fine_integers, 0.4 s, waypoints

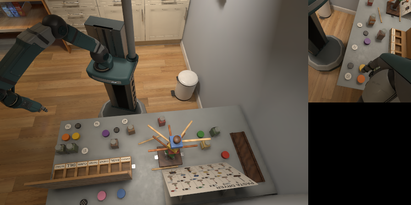R 493 -186 343, -25 -54 -80, 1 83 -56, 72, tips 15 -12 123, 16 106 124, 6 43 74. Base. Camera 775 495 1115, -50 -9 -86, -22 97 3
49315,-18640,34294,-1212,-27711,8472,7192,1540,-1237,12298,1557,10572,12369,629,4338,7408,0,0,0

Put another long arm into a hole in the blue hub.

49295,-18691,34293,-1214,-27718,8470,7224,1545,-1274,12308,1547,10516,12442,631,4337,7396,-2,0,1781
